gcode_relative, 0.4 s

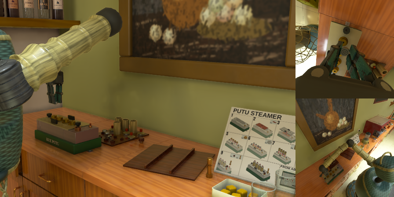R 552 333 209, 0 0 -100, 100 1 0, 23. Base. Camera -324 -1175 536, 71 68 -19, 69 -72 1

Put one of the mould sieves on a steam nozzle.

G91 G1 X-9.0 Y9.3 Z-14.0 A0.1 B0.4 C0.5 S18.7
